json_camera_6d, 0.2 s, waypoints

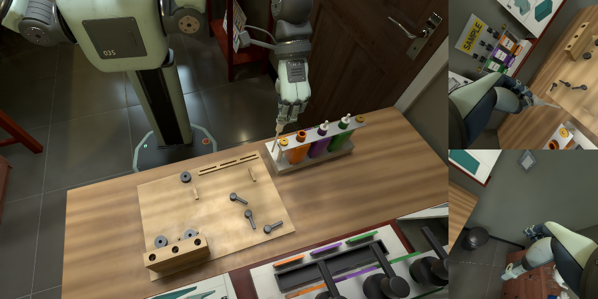R -619 -77 425, 4 54 84, -22 82 -52, 81, tips 13 -10 103, 18 89 104, 3 90 105, -11 90 102. L 125 -76 541, 3 53 85, -14 -84 53, 1, tips 13 -33 104, 20 -45 105, 5 -47 105, -8 -35 51. Base. Camera 1536, -3 -54 -84
{"right": {"position": [-0.619, -0.077, 0.425], "rotation": [0.975, 0.163, -0.151, -0.218, 0.825, -0.521], "gripper": 0.081, "thumb": [0.013, -0.010, 0.103], "index": [0.018, 0.089, 0.104], "middle": [0.003, 0.090, 0.105], "ring": [-0.011, 0.090, 0.102]}, "left": {"position": [0.125, -0.076, 0.541], "rotation": [-0.990, 0.134, -0.044, -0.137, -0.835, 0.532], "gripper": 0.001, "thumb": [0.013, -0.033, 0.104], "index": [0.020, -0.045, 0.105], "middle": [0.005, -0.047, 0.105], "ring": [-0.008, -0.035, 0.051]}, "base": [0.000, 0.000, 0.000]}

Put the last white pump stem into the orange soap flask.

{"right": {"position": [-0.619, -0.077, 0.425], "rotation": [0.976, 0.161, -0.150, -0.216, 0.825, -0.522], "gripper": 0.081, "thumb": [0.013, -0.010, 0.103], "index": [0.018, 0.089, 0.104], "middle": [0.003, 0.090, 0.105], "ring": [-0.011, 0.090, 0.102]}, "left": {"position": [0.199, -0.129, 0.570], "rotation": [-0.989, 0.140, -0.047, -0.143, -0.835, 0.531], "gripper": 0.000, "thumb": [0.013, -0.036, 0.102], "index": [0.020, -0.044, 0.104], "middle": [0.005, -0.045, 0.104], "ring": [-0.008, -0.034, 0.051]}, "base": [0.000, 0.000, 0.000]}
